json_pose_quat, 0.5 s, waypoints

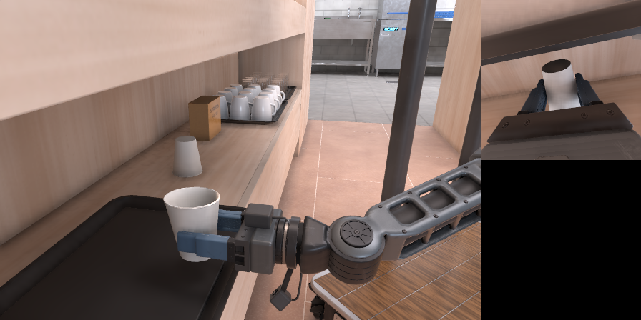R 782 -98 90, 70 -71 -1, 71 70 0, 55. Camera 959 324 370, -49 -80 -35, -85 52 -1
{"arm": {"position": [0.782, -0.098, 0.090], "rotation": [0.650, 0.276, 0.654, -0.271], "gripper": 0.055}}

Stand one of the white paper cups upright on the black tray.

{"arm": {"position": [0.784, -0.102, 0.061], "rotation": [0.650, 0.275, 0.654, -0.271], "gripper": 0.053}}
